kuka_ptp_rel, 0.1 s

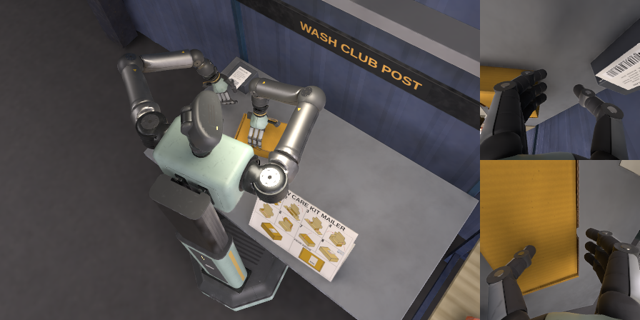R joints 92 2 -116 90 -67 18 -10, 407 18 108, -27 -4 -96, -95 -12 27, 81, tips 0 -50 144, 23 49 147, 0 49 147, -23 49 147. L joints 86 56 -110 98 -45 7 -35, 550 237 110, 14 -40 -91, 97 24 5, 43, tips 0 31 145, 23 -29 147, 0 -29 147, -23 -30 147. Torso joints 818. Base. Camera -398 -545 1864, 34 30 -89, 48 -87 -11

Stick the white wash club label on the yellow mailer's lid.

R: GRIP(84.1)
L: PTP_REL {A1 -1.34, A2 1.23, A3 1.51, A4 -0.87, A5 0.84, A6 1.18, A7 5.24}
L: GRIP(42.5)
